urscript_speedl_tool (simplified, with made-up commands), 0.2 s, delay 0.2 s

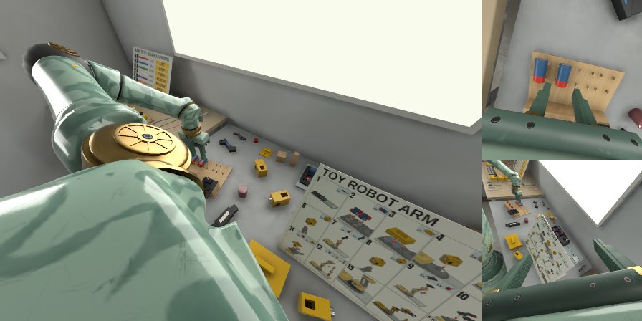R 443 13 -105, -20 53 82, 78 -42 46, 110. L -184 492 498, 0 100 -1, 92 0 -40, 39. Base. Head 62 47. Camera 570, 0 73 69, 100 0 0

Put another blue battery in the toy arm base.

right: speedl(in_tool([0.000, 0.000, 0.000, 0.00, 0.00, 0.00]), a=5)
right: rq_move(0)
left: speedl(in_tool([0.012, 0.000, 0.076, 0.01, 0.02, 0.00]), a=5)
left: rq_move(165)
set_base([0.000, 0.000, 0.00])
set_head([0.00, 0.00])
